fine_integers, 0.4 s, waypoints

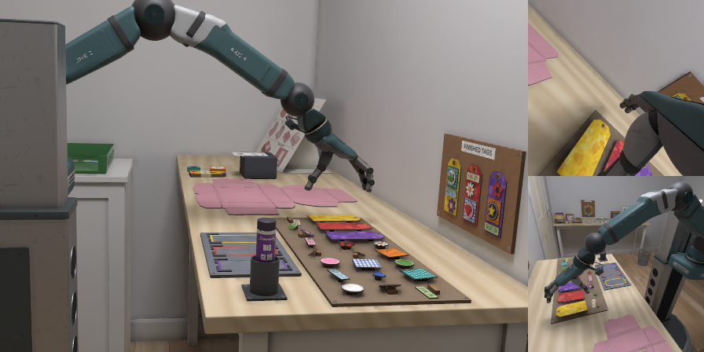R 99 -708 80, 0 0 -100, 4 -100 0, 96, tips 15 -25 116, 21 118 117, 4 119 118. Base. Camera -1228 -297 343, 97 -17 -17, -17 -99 4
9892,-70801,8049,-31397,-608,62,9600,1489,-2488,11573,2093,11805,11681,395,11913,11783,0,0,0

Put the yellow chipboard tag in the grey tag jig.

9946,-70747,5910,-31430,-617,44,9600,1492,-2518,11559,2099,11737,11700,395,11909,11789,-6,0,0
